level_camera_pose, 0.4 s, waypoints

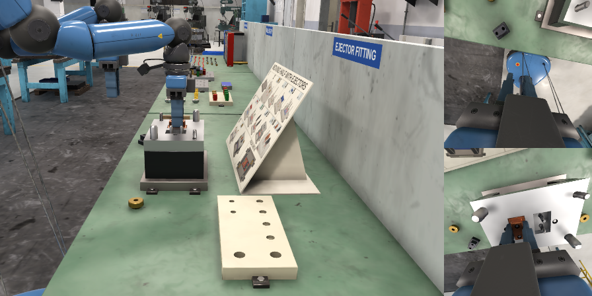R -110 264 1037, 0 100 0, 4 0 -100, 21. L -311 217 1175, 0 100 0, 4 0 -100, 23. Base. Camera 398, 1 31 95, 100 -2 0
R472566509500600500504500400021 L422554544500600500504500400023 B500500500

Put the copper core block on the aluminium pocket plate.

R472567509500600500504500400037 L422554544500600500504500400040
